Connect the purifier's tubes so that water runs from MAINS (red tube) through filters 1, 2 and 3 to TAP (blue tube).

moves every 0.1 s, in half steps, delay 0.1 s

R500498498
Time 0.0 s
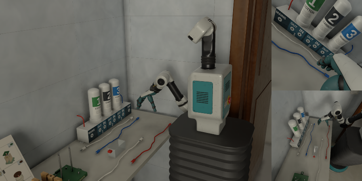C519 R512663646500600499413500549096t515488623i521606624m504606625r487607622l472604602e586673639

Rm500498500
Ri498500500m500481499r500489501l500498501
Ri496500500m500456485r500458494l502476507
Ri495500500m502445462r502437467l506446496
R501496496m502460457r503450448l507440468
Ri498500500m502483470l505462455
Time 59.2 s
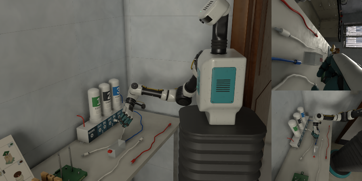C519 R472680621436573475537500407011t518528606i518565608m506544574r490540566l479539559e567640633

R511532442500466500500
R507544468
R503544485500492500500
R501530498
R502512500500500500500
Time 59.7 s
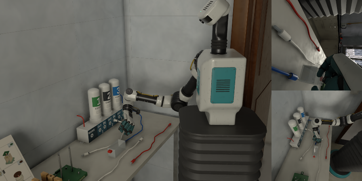C519 R474688608443572460558500418011t518528606i518565608m506544574r490540566l479539559e560644623

hold
hold
hold
R502514500
R502532501500498500500
R502546501500496500500
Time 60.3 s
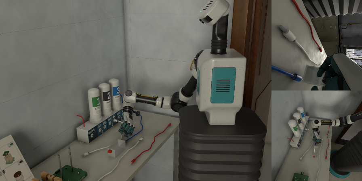C519 R474690608443572460558500418011t518528606i518565608m506544574r490540566l479539559e560645622

R502544500
R500538498
R502532500
R502524500
R501518498
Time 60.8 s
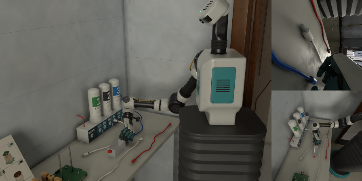C519 R475701609444572459559500419011t518528606i518565608m506544574r490540566l479539559e556645619

hold
R501502498
hold
hold
Rt500505500i500495500
R501500498
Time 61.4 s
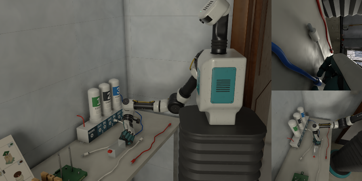C519 R475703609444572459559500419011t517528606i518565608m506544574r490540566l479539559e555645618

hold
Rt501500500
Rt501503498i501495498m500500499r500500499l500500499
Rt501509495i502489494m500500497r500500497l500500497
Rt502514493i503486492l501500497
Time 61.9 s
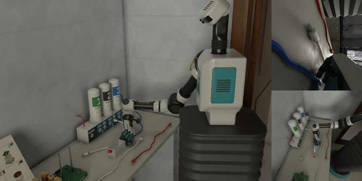C519 R475703609444572459559500419005t517532606i518561607m506544574r490540566l479539559e555645618

Rt501512494m500500497r500500497
R502500500t502514494i503485493m500500497r500500497l501501498
Rm500500497l501501498
Ri503485492m500500497r500500497l500500498
Rm500500497r500500497l500500498
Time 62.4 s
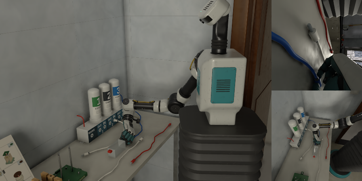C519 R475703609444572459559500419003t518534605i518560608m506544569r490540561l479540555e555645618

hold
Rm500500497r500501498l500501498
hold
R500492500500500502500
R502478500499500502500i503485491m500501498r499501499l500501499
R500454498496500507500
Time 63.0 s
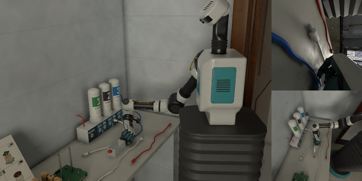C519 R475703609444572459559500419003t518534606i518560608m507544564r491541558l479541552e555645618

R501430498492500510500t500510495i502489493r500501499l500501499
R502408501490502517500t499505498i499493496r500501499
R504392509486504520500t500506497i500492495
R506398525486514520500t501508496i501490494r500501499
R505418548489524515500t501510495i502489494
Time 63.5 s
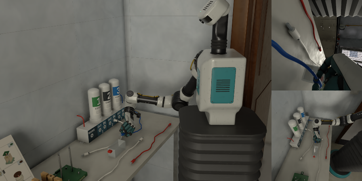C519 R475687610437564456558501419003t518534606i518559608m506545563r490542556l478542551e563644626

R505452567494534508500t501512494i502488492
R506476577497540505500t501513493i503486491
R506492579498542500500t501514493
R506498579500542500500t501512494i503487492
R504498577500540500500t501510495i502488493
